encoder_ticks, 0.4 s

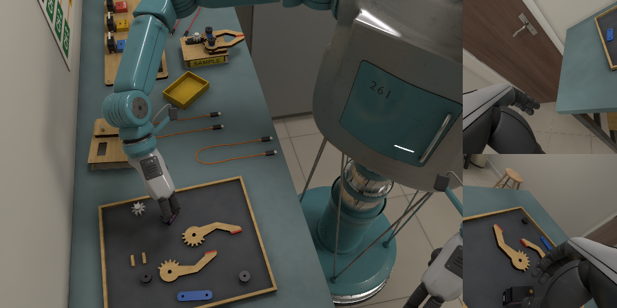R joints 87 60 -100 87 115 -44 -50, 510 -293 76, -1 0 -100, 47 88 -1, 30, tips 15 25 124, 24 70 125, 6 69 125. L joints 30 36 -29 143 25 -111 49, 393 194 150, 0 0 -100, -100 0 0, 96, tips 15 12 123, 21 -106 124, 4 -106 125. Torso joints 344. Base. Camera 742 67 814, -46 -36 -81, -62 79 0
3034,2730,908,3033,3361,1546,1475,30,15,25,124,24,70,125,6,69,125,2394,2452,1714,3674,2329,788,2604,96,15,12,123,21,-106,124,4,-106,125,344,0,0,2048

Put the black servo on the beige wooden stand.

2987,2576,1006,2756,3475,1188,984,30,15,25,124,24,70,125,6,69,125,2394,2452,1714,3675,2329,787,2604,96,15,12,123,21,-106,124,4,-106,125,344,0,0,2048
